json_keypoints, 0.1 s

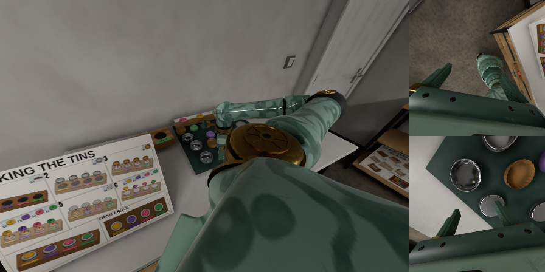R 170 -541 68, 0 -1 -100, 25 -97 0, 78. L 360 310 329, 0 0 -100, 0 -100 0, 110. Base. Head -70 39. Camera 85 -80 534, 27 -73 -63, -94 -34 0
{"right": {"points": [170.3, -540.3, 188.3, 157.7, -493.5, 68.1, 182.4, -588.4, 68.6]}, "left": {"points": [359.7, 310.3, 449.3, 359.8, 245.0, 329.4, 359.7, 375.0, 329.1]}, "base": [0.0, 0.0, 0.000], "head": [-1.220, 0.681]}

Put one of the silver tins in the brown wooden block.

{"right": {"points": [170.1, -540.9, 188.1, 157.7, -494.0, 67.9, 182.4, -588.8, 68.3]}, "left": {"points": [359.8, 309.4, 449.5, 359.8, 244.3, 329.6, 359.6, 374.3, 329.4]}, "base": [4.4, 3.4, 0.058], "head": [-1.218, 0.681]}
